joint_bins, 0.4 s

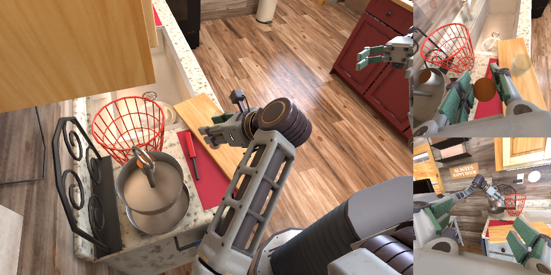R joints 42 21 -10 109 -62 87 -12, 463 -57 371, -28 96 -7, 89 23 -41, 112. L joints -38 84 62 140 -118 93 67, 471 428 260, 63 33 -71, 47 -88 0, 42. Torso joints 347. Camera 123 589 742, 55 -22 -81, -33 -94 4

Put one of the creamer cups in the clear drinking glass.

128 128 128 128 128 128 128 255 119 193 107 106 129 116 190 86 128
